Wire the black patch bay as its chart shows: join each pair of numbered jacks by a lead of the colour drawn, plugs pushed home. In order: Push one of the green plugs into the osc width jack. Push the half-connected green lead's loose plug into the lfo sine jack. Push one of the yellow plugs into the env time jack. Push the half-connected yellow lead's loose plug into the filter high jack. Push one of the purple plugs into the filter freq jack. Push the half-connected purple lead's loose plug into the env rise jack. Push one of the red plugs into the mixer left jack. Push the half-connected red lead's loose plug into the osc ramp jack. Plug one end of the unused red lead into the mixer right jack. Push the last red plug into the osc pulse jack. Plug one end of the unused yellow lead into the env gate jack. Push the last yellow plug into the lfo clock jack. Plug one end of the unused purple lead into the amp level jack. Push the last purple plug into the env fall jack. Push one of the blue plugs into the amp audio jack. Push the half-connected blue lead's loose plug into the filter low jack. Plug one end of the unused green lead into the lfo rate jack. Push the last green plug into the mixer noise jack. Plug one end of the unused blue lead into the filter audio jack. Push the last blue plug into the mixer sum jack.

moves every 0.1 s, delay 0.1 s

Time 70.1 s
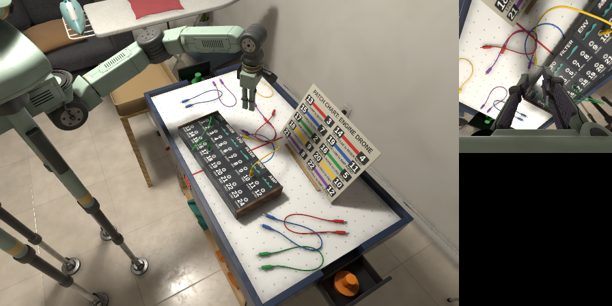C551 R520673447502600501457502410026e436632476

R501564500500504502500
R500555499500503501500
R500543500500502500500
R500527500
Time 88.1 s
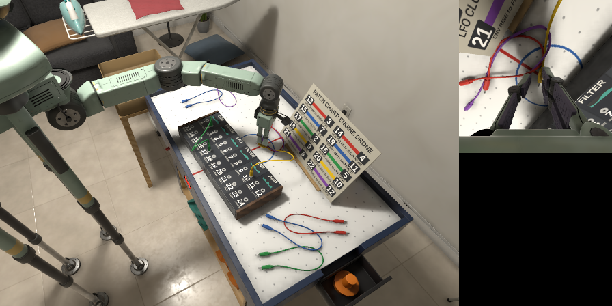C551 R536708439500600500454500411025e448651462

hold
hold
hold
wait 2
R499497498500503500500
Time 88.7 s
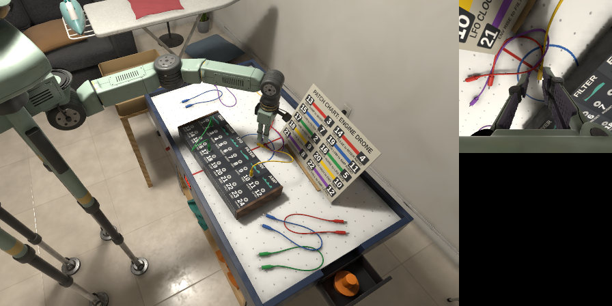C551 R536705439500600500454500411026e448648462

R498495496500505500500
R498496494500507500500
R498499494500508500500
R498503495500507500500
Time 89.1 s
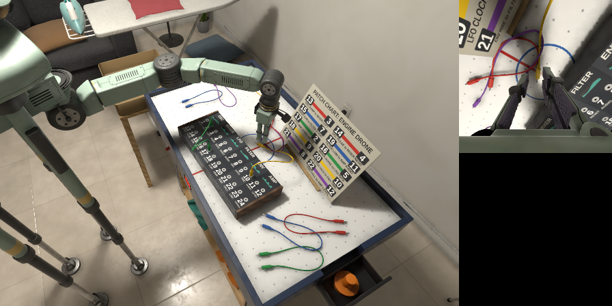C551 R535703438500600500447500415026e448648462

R499505497500505500500
R499505498
hold
hold
